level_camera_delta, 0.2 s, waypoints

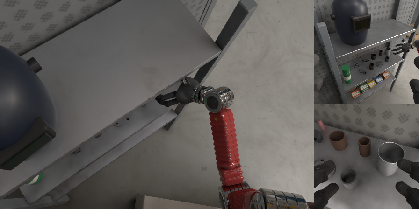R 125 1035 376, -66 63 41, 53 0 85, 86, tips 18 -51 147, 18 51 146, -18 51 146, -18 -51 146. L -157 539 -332, -5 37 93, 100 0 5, 126, tips 18 74 147, 18 -74 147, -18 -74 147, -18 74 147. Camera 1197, 9 96 28, 100 -10 0

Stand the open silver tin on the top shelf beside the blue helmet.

R496520543494515492499t500500500i500500500m500500500r500500500 L500500500
